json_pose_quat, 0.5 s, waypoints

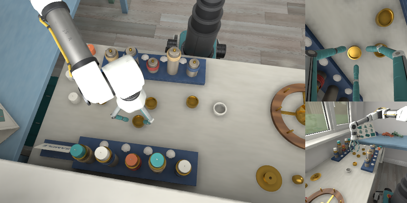R 577 -237 58, -1 0 -100, -51 86 1, 60, tips 0 -37 199, 31 18 200, -31 18 200. Base. Camera 812 -128 779, -38 -8 -92, -14 99 -3
{"arm": {"position": [0.577, -0.237, 0.058], "rotation": [0.007, 0.263, -0.965, -0.001], "gripper": 0.060, "thumb": [0.000, -0.037, 0.199], "index": [0.031, 0.018, 0.200], "middle": [-0.031, 0.018, 0.200]}, "base": [0.000, 0.000, 0.000]}

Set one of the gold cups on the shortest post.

{"arm": {"position": [0.583, -0.233, 0.030], "rotation": [-0.002, 0.267, -0.964, -0.001], "thumb": [0.000, -0.035, 0.199], "index": [0.030, 0.017, 0.200], "middle": [-0.030, 0.017, 0.200]}}
